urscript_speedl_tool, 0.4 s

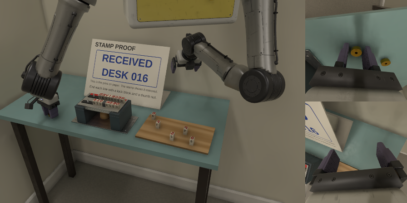R 140 461 1061, -11 82 56, 98 0 19, 94. L -471 654 988, 0 100 0, -82 0 58, 36. Base. Camera 1422, 0 52 86, 100 0 0

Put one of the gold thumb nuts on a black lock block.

speedl(in_tool([0.000, 0.000, 0.000, 0.00, 0.00, 0.00]), a=5) # right
rq_move(0) # right
speedl(in_tool([0.000, 0.000, 0.000, 0.00, 0.00, 0.00]), a=5) # left
rq_move(218) # left
set_base([0.000, 0.000, 0.000])
